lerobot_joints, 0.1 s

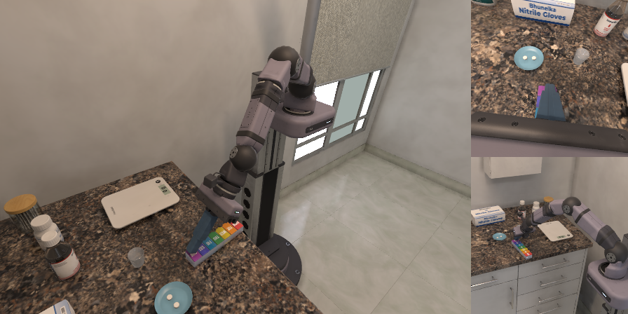R joints 66 57 77 -56 15 -109, 275 -634 44, 3 -62 -79, -100 -6 0, 0. Torso joints 912. Camera 675 -819 607, -66 53 -54, 61 79 2
{"j1.pos": 66.2, "j2.pos": 57.4, "j3.pos": 77.5, "j4.pos": -55.6, "j5.pos": 15.3, "j6.pos": -109.0, "grip.pos": 0, "t1.pos": 912.4}

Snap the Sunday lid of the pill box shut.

{"j1.pos": 66.2, "j2.pos": 58.1, "j3.pos": 77.1, "j4.pos": -56.6, "j5.pos": 15.1, "j6.pos": -108.0, "grip.pos": 0, "t1.pos": 912.4}
